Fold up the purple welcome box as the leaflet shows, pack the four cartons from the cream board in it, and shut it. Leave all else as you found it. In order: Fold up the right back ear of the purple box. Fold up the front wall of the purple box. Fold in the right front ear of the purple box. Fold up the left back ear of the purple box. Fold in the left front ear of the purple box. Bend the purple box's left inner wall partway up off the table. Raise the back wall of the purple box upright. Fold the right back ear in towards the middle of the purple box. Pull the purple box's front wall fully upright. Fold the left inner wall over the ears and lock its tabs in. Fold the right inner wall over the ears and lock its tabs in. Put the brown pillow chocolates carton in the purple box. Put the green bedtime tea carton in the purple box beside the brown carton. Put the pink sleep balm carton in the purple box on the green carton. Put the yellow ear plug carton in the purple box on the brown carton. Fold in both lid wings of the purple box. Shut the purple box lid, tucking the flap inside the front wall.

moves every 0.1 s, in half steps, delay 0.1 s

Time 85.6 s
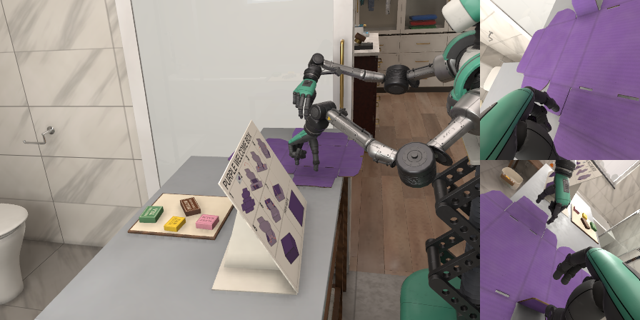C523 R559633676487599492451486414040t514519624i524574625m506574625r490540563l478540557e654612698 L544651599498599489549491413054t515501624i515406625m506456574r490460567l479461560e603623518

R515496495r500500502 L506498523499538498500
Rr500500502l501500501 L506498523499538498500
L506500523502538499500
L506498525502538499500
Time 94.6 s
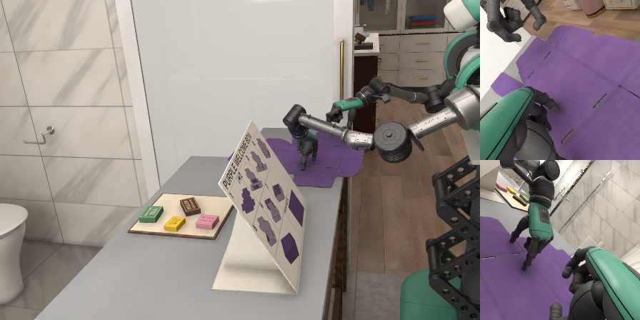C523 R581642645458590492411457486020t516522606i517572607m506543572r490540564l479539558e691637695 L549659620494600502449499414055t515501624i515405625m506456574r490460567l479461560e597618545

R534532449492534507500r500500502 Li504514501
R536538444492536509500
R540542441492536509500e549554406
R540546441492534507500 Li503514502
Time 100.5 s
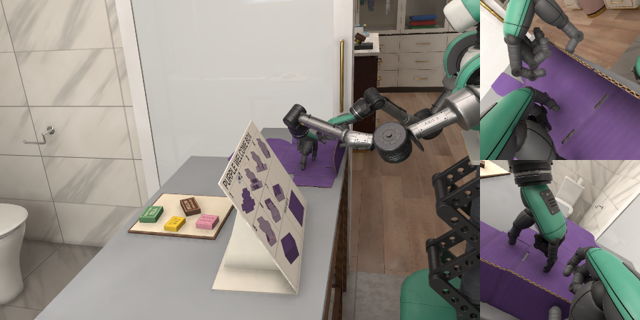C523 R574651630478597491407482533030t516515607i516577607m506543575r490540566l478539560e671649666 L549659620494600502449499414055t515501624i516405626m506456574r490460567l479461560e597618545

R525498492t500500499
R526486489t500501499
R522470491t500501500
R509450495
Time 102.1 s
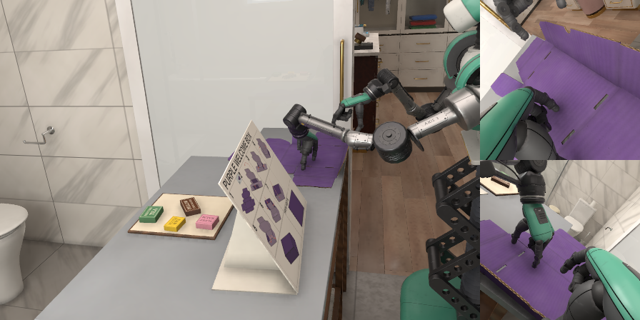C523 R588636642476596490403476501052t516501624i515592626m506543575r490540566l478539560e682645683 L549659620494600502448499414055t515501624i515406626m506456574r490460567l479461560e597618545

R522504560511462496500t500498500
R521508558510464492500t499498500 Li503517501
R520512556510464491500
R519518553510466491500
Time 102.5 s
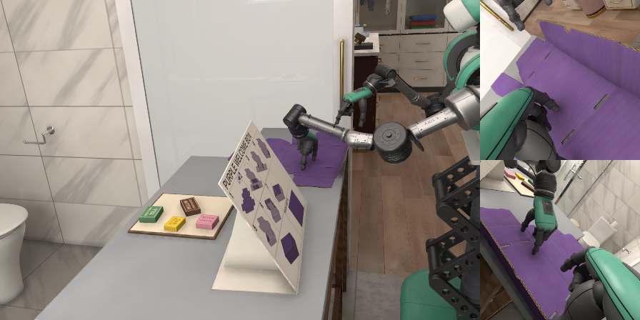C523 R594636653481598492405479477054t515499624i515594626m506543575r490540566l478539560e691638694 L549659620494600502448499414055t515501624i515406626m506456574r490460567l479461560e597618545

R512538549506472498500
R503558543502478506500
R487572532495486516500
R473570521490496522500
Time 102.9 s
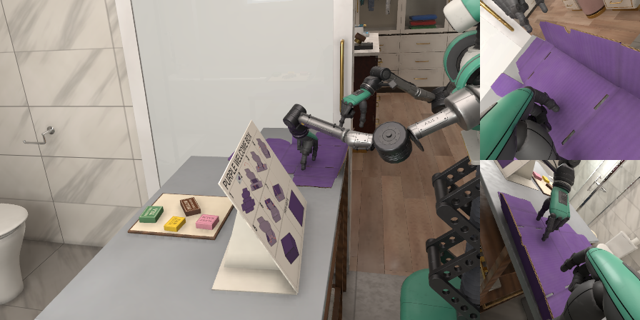C523 R596647663479597490412477458055t515499625i515594626m506543575r490540566l478539560e702636695 L549659620494600502448499414054t515501624i515406625m506456574r490460567l479461560e597618545

R460542519491500518500
R451510518497502509500
R445492512500504500500 Li503516501
R442488504500508494500
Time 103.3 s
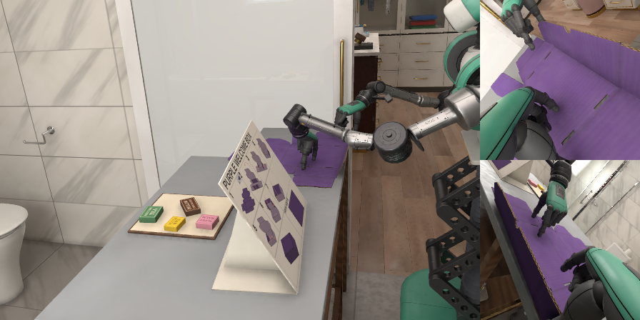C523 R588651666471595487415468459055t515499625i515594626m506543575r490540566l478539560e699639693 L549659621494600502449499414054t515501624i515406625m506456574r490460567l479461560e597618545

R442490496502516487500
R441494488504524480500t500502500
R443496479505528477500t500503500
R450500470505530475500
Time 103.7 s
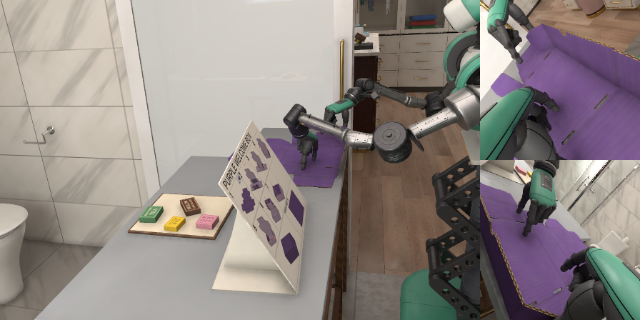C523 R577650665480598491407478471057t515497624i515594626m506543575r490540566l478539560e683639691 L549659621494600502448498414054t515501624i515406625m506456574r490460567l479461560e597618545

R462504462505530475500t500504500 Li503515502
R473510456505530475500
R487516454505530477500
R500522454505530477500
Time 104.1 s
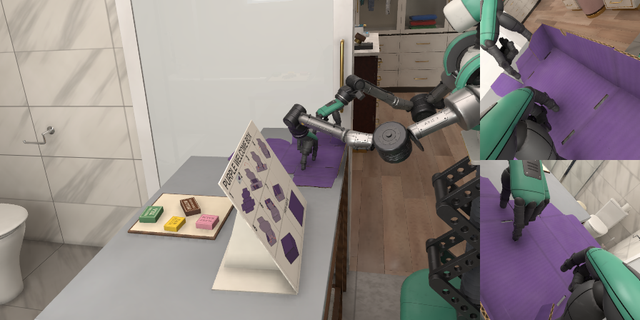C523 R571651656498600498400498494054t514500624i515594626m506543575r490540566l478539560e668639684 L549659620494600502448499414055t515501624i515405626m506456574r490460567l479461560e597618545

R512526460504524480500t502501501
R515522470501518485500
R505510490
R491494511t502499500 Li503517501
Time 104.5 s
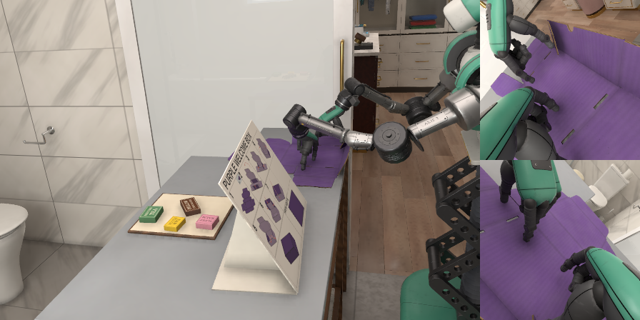C523 R574655650508600499401508507052t514502625i515594626m506543575r490540566l478539560e665640679 L549659620494600502448499414055t515501624i515405626m506456574r490460567l479461560e597618545

R480484530t502498500
R477474539
R482458542t501498500
R489442537t500498500
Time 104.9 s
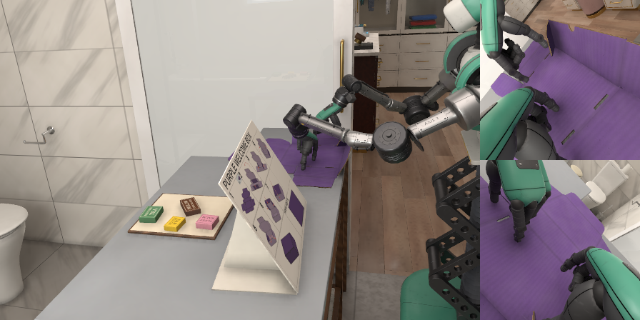C523 R572650656508600499401508508053t516500625i515594626m506543575r490540566l478539560e662637682 L549659620494600502448499414055t515501624i515406625m506456574r490460567l479461560e597618545

R492428534t499499500
R494428527
R497456516
hold
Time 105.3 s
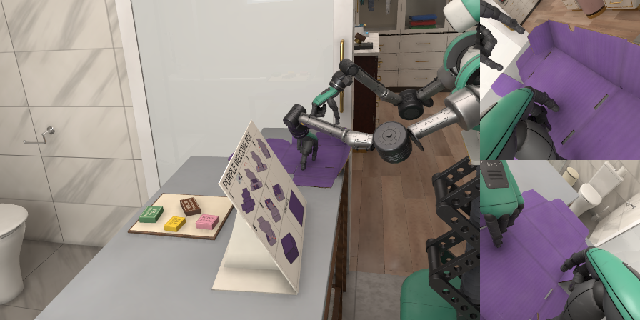C523 R571635663508600499401508508055t515499625i515594626m506543575r490540566l478539560e657632684 L549659620494600502448499414055t515501624i515406625m506456574r490460567l479461560e597618545

R496502501501500497500
R494502500
hold
hold
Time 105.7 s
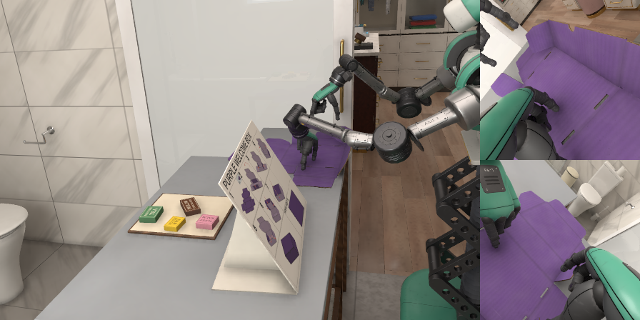C523 R571635663509600500401509508055t515499625i515594626m506543575r490540566l478539560e657631684 L549659620494600502448499414055t515501624i515406625m506456574r490460567l479461560e597618545

hold
Rt500499500i501502500m499500505
Rt500495500i504506500m499504523
Rt500491499i506509499m499527543 Li503516502
Rt500491498i507509498m500552544
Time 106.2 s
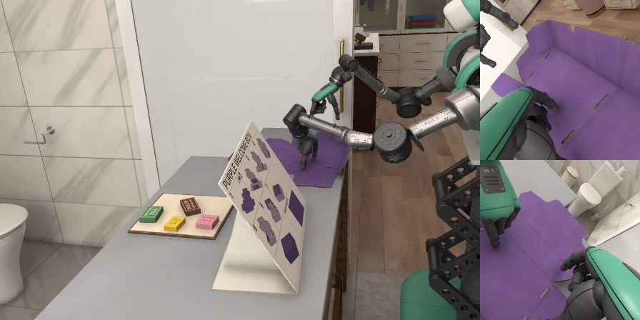C523 R571635663509600500401509508061t515496625i518599626m506544590r490540566l478539560e657631684 L549659620494600502448499414055t515501624i515406625m506456574r490460567l479461560e597618545

Rt500494498m501558526
Rm502532508
Ri501501500m501517500
Rt500499500
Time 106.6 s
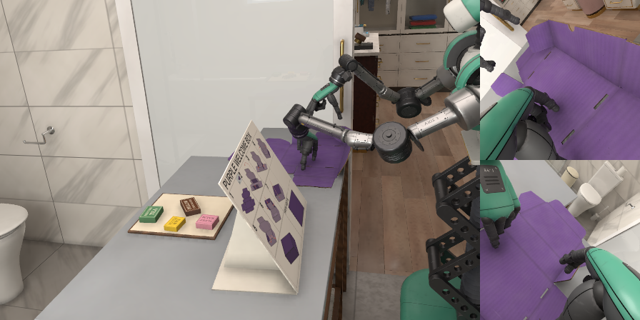C523 R571635663509600500401509508096t515488623i523606624m506600626r490540566l478539560e657631684 L549659620494600502449499414055t515501624i515406626m506456574r490460567l479461560e597618545

hold
Rm500502499
R496504499500496500500t500509501i500497501m500498499 L497530490t500496500i502510501
R498504492500484500500t500515501i500491501m500492499 L497508490t500493496i500510494
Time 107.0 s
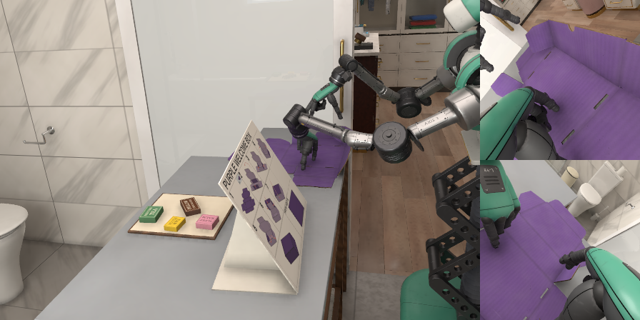C523 R571635663508600500401508507096t515488623i524606624m506606625r490540566l478539560e657631684 L549659620494600502449499414055t515501624i515406626m506456574r490460567l479461560e597618545

R499504485501470497500t500516501i500489501m500488500 L495484491489498504500t500488490i500512490
R502502480501462497500t500513500i500488500m500487500 L489462493492492502500t501487483i501514486e490478489
R505500477501462497500t500513500i500489500m500487500 L485448494498484501500t500493489i500506489
R508502479501462497500t500514500i500488500m500488500 L481460494502476499500t500496492i501503493
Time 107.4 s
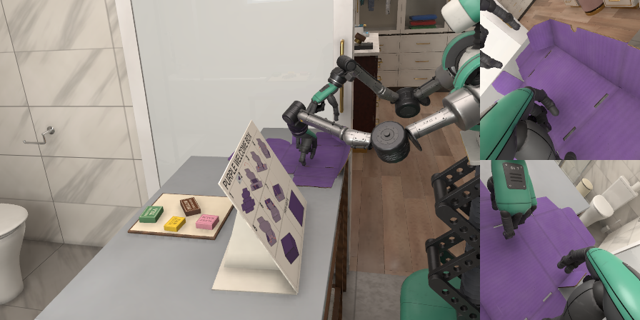C523 R571635659510599503402510482067t515508624i523590625m506590625r490540566l478539560e656631685 L547652619493600498454495411032t516485610i515421612m506456574r490460567l479461560e595615543

R508502479501462497500t500507500i500488500m500488500 L477478493504472499500t499500499i500499500
R506504479501464497500t500505500i500489500m500488500 L472492492506470498500t500495499i500504500m500500498r500500498l500500499
R504504480501464496500t500503500i500495500m500495500 L472496492508470498500t500499499i500501498m500501500r500500499l500500499
R506502479501462496500i500495500m500495500 L474496492508470498500t500495499i500505498m500500499r500500499
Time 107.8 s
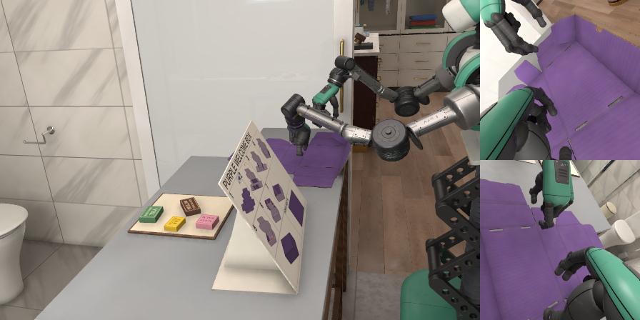C523 R573636655511599507411513457045t515517624i523577626m506576625r490540566l478539560e655629685 L542649617495600501473499404027t516482608i516423610m506456573r490460565l479461559e595615540

R506502479499462498500t500498500i500499500m500500501 L474494492505470496500t500491498i501509497m500500497r500500497l500500498
R506502479499462498500t500506499i500495499m500496499r500500499l501500499 L474496492505470496500t501486496i502513494m500500497l501500497
R506506479501464497500t500501500i500499500m500499500r500500501l501500500 L472496492506470498500t500504499i499496499m500500502r500500501l500500501
R506518479501464497500t500508499i500496499m500496499r500500499l500500499 L472498490508470498500t500509501i499491501r500500502l500500502
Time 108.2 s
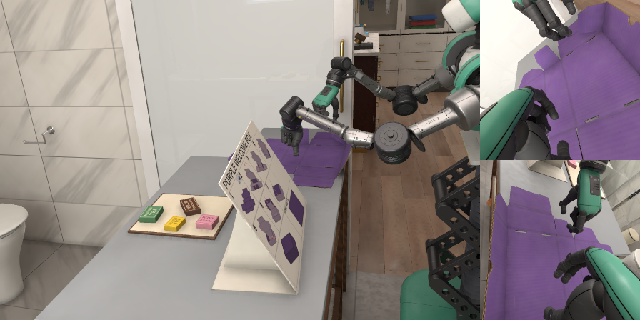C523 R574636651510599510426514434038t515520624i523574625m506574625r490540566l479539559e653628684 L536648616497600504495504400013t516473605i518433605m506457572r490460563l479461557e596616537

R505532482501468497500t501515497i499492499m500492498r500500497l500500498 L470502491508470498500l500500502
R503550489499480498500t500499500i500501500m500501500r500500501l500500501 L464514486506470498500r500500501l500500501
R501564497r500500501 L459524484504474499500
R501572502t499490502r500500502 L463542483502486499500
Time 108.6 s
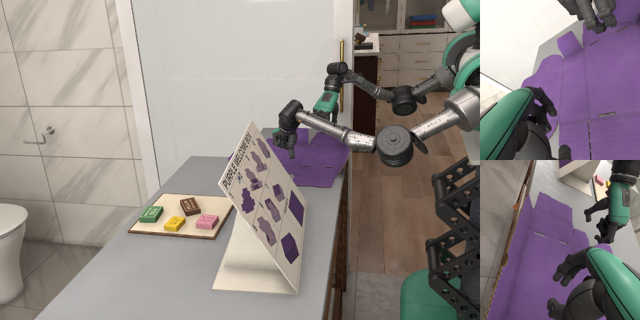C523 R574646648510599512438516423034t515524623i523573625m506573625r490540566l479539559e654630683 L528651613498600508517508402029t516483607i516423607m506456575r490460566l479461559e596617536

R500570500m500502501 L470552487502496499500
R500558500 L483552493
R500542500 L494544500
R502530499 L501532502
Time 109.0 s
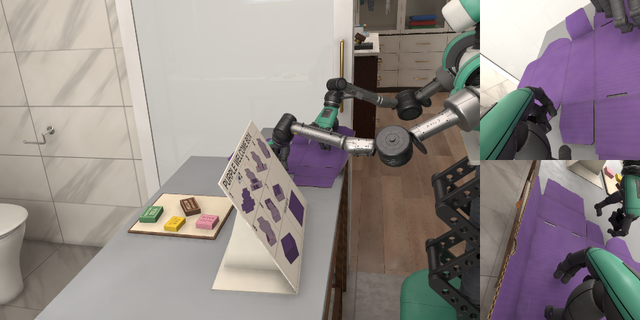C523 R574658648510599512437516424041t515519624i523574625m506575625r490540566l479539560e658634682 L524660612499600509518509402029t516483607i516423607m506456575r490460566l478461560e597619539

R502524499 L503520503
R503528501502500499500 L502510508
R503534503 L502504514
R504534505i501503502 L504502518
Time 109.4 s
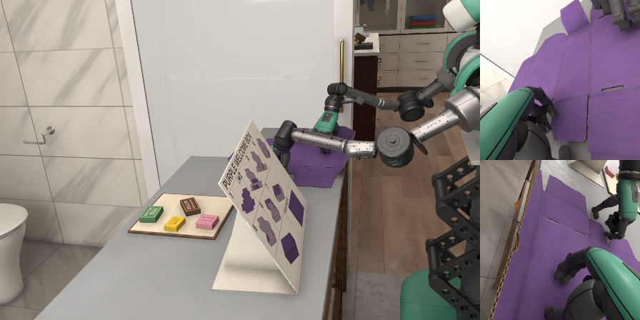C523 R574660647508599511437513423037t515519624i523571624m506571624r490540566l479539560e659635682 L525664613499600509518509402029t516484607i516423607m506456575r490460566l478461560e597619540

Ri501505502m501505501 L502502518
Ri501506503m501506502
Ri501507503 L499504511500500500500
Ri501509503m500507502
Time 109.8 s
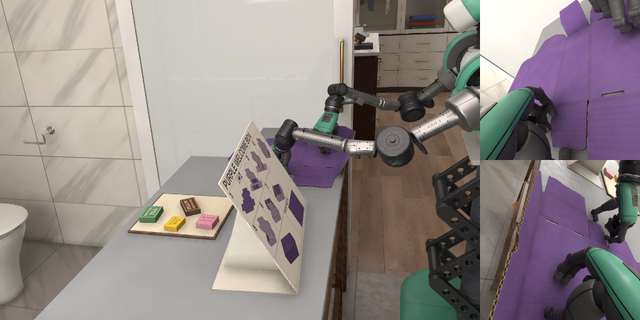C523 R574660647507599510437512423037t515519624i523570624m506571624r490540566l479539560e659635682 L526664614498600508518509402030t515485608i516423607m506456575r490460566l478461560e597619541

Ri501510503m500507502 Lt501497499
R504534507i501511503 L499502509
R504538507m500506502 L499496509t501497498
R504540507i502512502m500506502 L499490511t502496498
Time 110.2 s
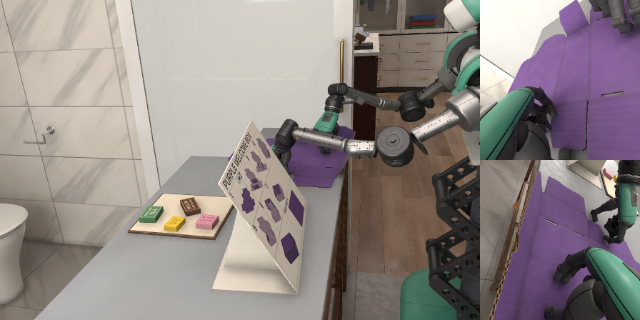C523 R574660647507599510437512423038t515519624i523569625m506574625r490540566l479539560e659635682 L526663614498600508518508402030t514485608i516423607m506456575r490460566l478461560e597619541

Ri502513502 L499484511
Ri502515502 L500482513t503496498
L501480516
Ri502516502m500506502 L500476519
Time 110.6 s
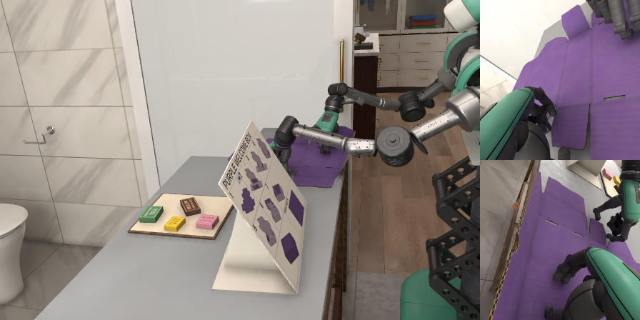C523 R574660647507599510437512423038t515519624i523570625m506574625r490540566l479539560e659635682 L526659614498600508518509402030t514484607i516423607m506456575r490460566l478461560e597619540

Ri502517502 L501474523t504496497
Ri503518502m500507502 L505474528
Ri503519501 L508472537
Ri503520501 L511472547
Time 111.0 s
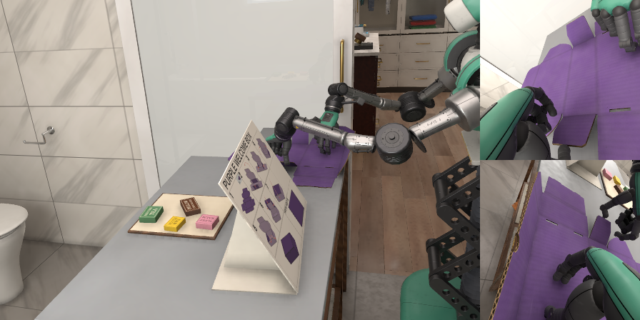C523 R574660648507599510437512423039t515519624i523571625m506575625r490540566l479539560e659635682 L527651618498600509518509402026t517481606i516423607m506456575r490460566l478461560e596616541

Ri503520501 L514480554
Ri503520501 L514488556t502501499
Ri503520501m500504503 L512498555t501503500
L511506553t501504501
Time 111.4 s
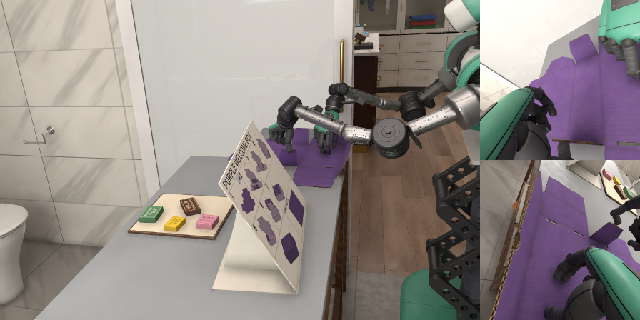C523 R574660648506599509437511423041t515519624i524573625m507577625r490540566l479539560e660635682 L531647628498600508518509402025t518479605i516423607m506456575r490460566l478461560e595615547

Ri503520501 L512516551t500505501
Rm499503503 L512526549
Ri503521501 L510534543t499504500e505502522
Rm499502503 L505538536
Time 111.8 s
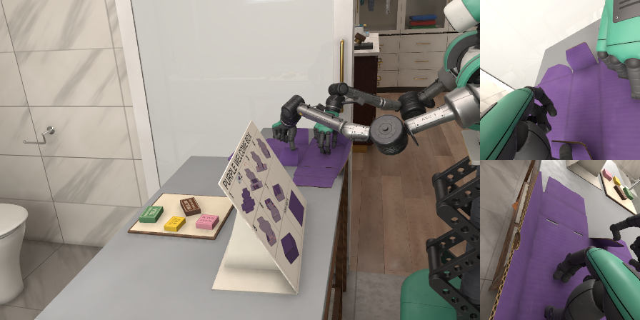C523 R574660648506599510437511423040t515519624i524572625m507576625r490540566l479539560e660635682 L534651638498600508518508402029t518484607i516423607m506456575r490460566l478461560e596615553

Ri502522501 L504544530t499502500
L502546525
Rm499502503 L501540516t499501499
L496526508
